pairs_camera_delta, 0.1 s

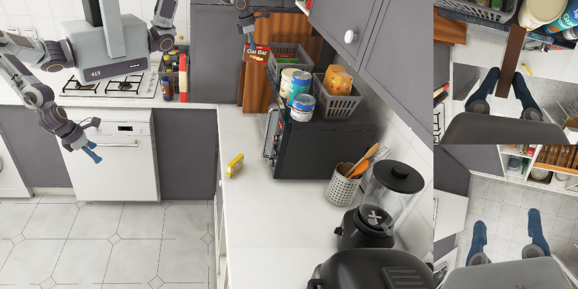R -405 26 1007, 40 58 71, 48 53 -70, 72. L 153 -426 1295, 29 77 58, -2 60 -80, 20. Base. Camera 957, 5 -79 -61

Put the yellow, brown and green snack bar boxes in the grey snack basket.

R: position x=+0 y=+0 z=+0 | L: position x=+0 y=+0 z=+0 grip=-20 | base forward=-41 left=+26 turn_left=+0.0
